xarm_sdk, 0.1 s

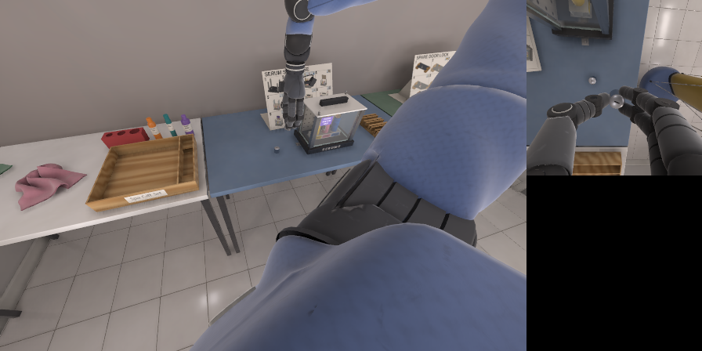R 457 -583 210, -3 3 -100, -86 51 4, 13, tips 0 -18 176, 15 17 178, -15 18 178. Base. Head -47 48. Camera 106 -65 592, 46 -48 -75, -73 -69 0
arm.set_servo_cartesian([456.7, -583.4, 210.2, 177.7, 0.5, -120.9])
arm.set_gripper_position(71)
arm.move_thumb(0.0, -17.7, 176.2)
arm.move_index(15.2, 17.0, 178.3)
arm.move_middle(-15.2, 18.0, 177.8)
base.move(0.0, 0.0, 0.0)
head.move(-46.6, 48.3)

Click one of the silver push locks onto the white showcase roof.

arm.set_servo_cartesian([442.4, -626.8, 238.7, 177.0, -0.3, -120.9])
arm.set_gripper_position(0)
arm.move_thumb(0.0, 1.3, 168.1)
arm.move_index(15.2, 1.0, 172.2)
arm.move_middle(-15.2, 3.2, 171.9)
base.move(-0.1, 0.0, 0.0)
